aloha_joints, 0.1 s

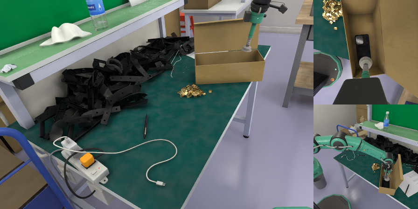R joints 52 63 10 47 9 52 -81, 472 -475 135, 17 -3 -98, 40 -91 10, 40. Torso joints 772. Camera 254 502 544, 51 -64 -57, -83 -55 -13
[0.910, 1.103, 0.183, 0.821, 0.153, 0.907, -1.418, 1.00, 0.772]

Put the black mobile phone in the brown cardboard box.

[0.911, 0.910, 0.240, 0.985, 0.155, 0.890, -1.425, 1.00, 0.772]
